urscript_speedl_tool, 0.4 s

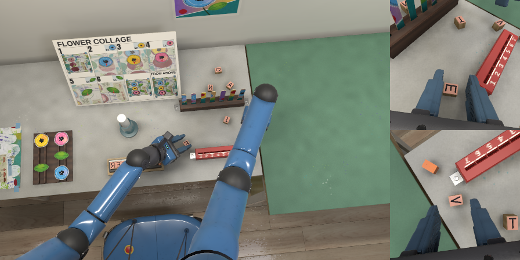R 205 1300 314, -9 94 -33, -96 0 28, 44. L -38 1307 280, 65 64 40, 53 0 -85, 34. Base. Camera 1383, 0 97 24, 100 0 0

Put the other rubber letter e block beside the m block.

speedl(in_tool([0.000, 0.000, 0.000, 0.00, 0.00, 0.00]), a=5) # right
rq_move(136) # right
speedl(in_tool([-0.052, -0.001, 0.077, 0.00, 0.00, 0.00]), a=5) # left
rq_move(163) # left
set_base([0.000, 0.000, 0.000])
